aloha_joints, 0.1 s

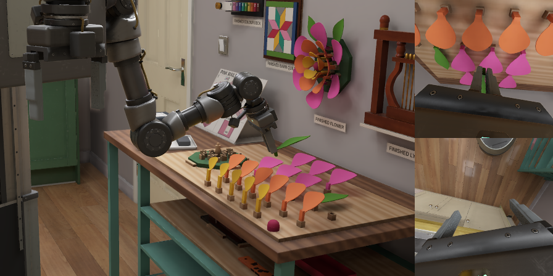R joints 124 36 -118 108 -75 24 159, 504 -278 1261, 0 0 -100, 0 100 0, 110. L joints 7 8 56 111 -8 -97 3, 344 640 991, 24 35 -91, -79 61 3, 10. Torso joints 927. Base. Camera 1203 -893 1432, -57 79 -23, 81 59 2
[0.122, 0.143, 0.974, 1.930, -0.142, -1.685, 0.059, 0.09, 2.166, 0.621, -2.054, 1.888, -1.312, 0.416, 2.776, 1.00, 0.927, 0.000, 0.000, 0.000]

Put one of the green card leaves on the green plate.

[0.221, 0.104, 1.252, 1.934, -0.179, -1.686, -0.271, 0.08, 2.165, 0.620, -2.054, 1.888, -1.312, 0.415, 2.776, 1.00, 0.927, 0.000, 0.000, 0.000]
